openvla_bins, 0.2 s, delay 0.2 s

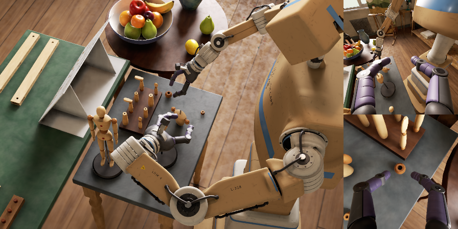R 9 -107 2121, -58 57 58, -23 -80 55, 43, tips 0 -30 146, 0 29 147. L 30 25 1528, 58 -38 72, 76 56 -32, 43, tips 0 30 146, 0 -30 147. Base. Camera 2464, 3 -57 -82

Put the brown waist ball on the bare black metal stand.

126 131 130 128 128 128 87 128 128 128 128 128 128 128 128 128 128 128 128 88 128 128 128 128 128 128 128 128 128
